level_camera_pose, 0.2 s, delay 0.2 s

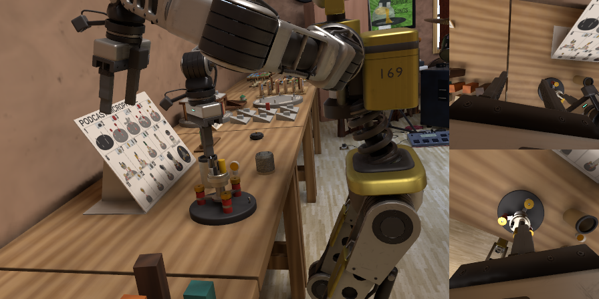R -77 280 968, -1 100 0, -43 0 90, 0. L -220 109 787, -31 94 13, 39 0 92, 67. Base. Camera 1256, -4 28 96, 99 13 0
R481570492499600500457500590000 L445527447469594513539500592067 B500500500

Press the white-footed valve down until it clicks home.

R481571492499600500457499590000
